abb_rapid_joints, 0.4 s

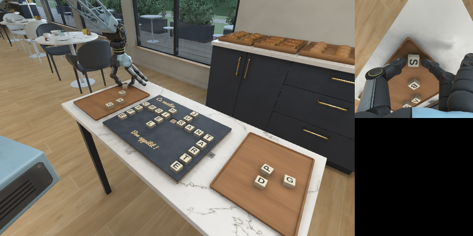R joints -28 62 -20 71 22 51 74, 861 234 36, 1 -1 -100, 33 -94 1, 37, tips 0 -31 176, 30 123 159, 0 29 178, -30 122 160. Torso joints 547. Camera 58 -404 485, 76 29 -58, 36 -93 1
MoveAbsJ [-27.6,61.7,-20.3,70.5,22.4,51.1,73.7], vmax, fine, tool0;
g_MoveTo 37.1;
Set_thumb [0.0,-31.1,175.8];
Set_index [30.3,122.7,158.9];
Set_middle [0.0,29.3,177.9];
Set_ring [-30.3,121.8,159.6];
Set_torso [547.1];

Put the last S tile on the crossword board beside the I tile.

MoveAbsJ [-27.5,62.0,-20.2,70.4,22.4,50.9,73.8], vmax, fine, tool0;
g_MoveTo 21.7;
Set_thumb [0.0,-22.9,175.7];
Set_index [30.3,124.8,156.8];
Set_middle [0.0,20.8,177.9];
Set_ring [-30.3,125.4,156.1];
